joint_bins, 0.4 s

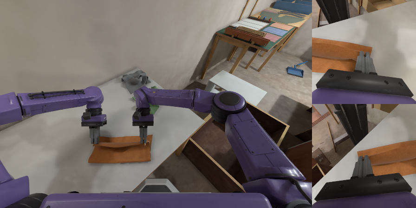R joints 87 4 76 76 98 115 -151, 334 58 888, -74 -1 -67, -1 100 0, 5. L joints 115 52 41 104 -9 -120 77, 332 288 889, -75 0 -67, 0 100 0, 5. Torso joints 718. Base. Head 0 52. Camera 126 0 1427, 62 0 -78, 0 -100 0

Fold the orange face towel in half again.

117 108 113 80 125 146 89 19 101 105 132 89 133 127 111 17 128 128 128 128 128 128
